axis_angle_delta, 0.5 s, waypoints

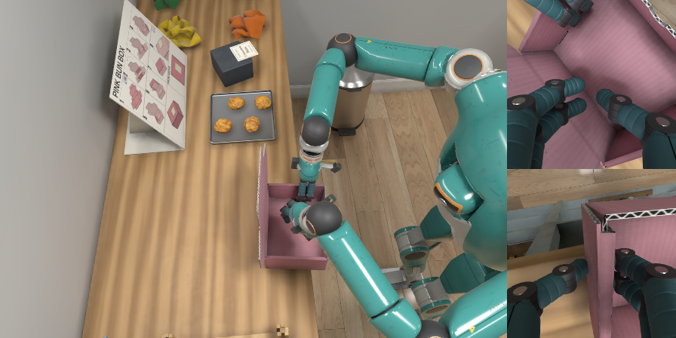R 481 -130 32, 12 14 -98, 19 97 16, 5, tips 0 -10 143, 12 12 146, -12 12 146. L 533 -9 107, 15 -44 -89, -48 75 -45, 9, tips 0 13 145, 12 -14 146, -12 -12 147. Base. Camera 653 468 1115, -3 -54 -84, -99 15 -5

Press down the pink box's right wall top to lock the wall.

right position: 0.0 0.0 -0.2; rotation: -0.95 0.22 -0.22 2.0; gripper: 0.0; thumb: 0.0 0.4 -0.1; index: 0.0 -0.5 -0.2; middle: 0.0 -0.6 -0.2
left position: 1.2 -2.9 1.4; rotation: -0.98 0.04 0.20 18.9; gripper: 0.8; thumb: 0.0 0.0 0.0; index: 0.0 0.2 0.0; middle: 0.0 0.0 0.0
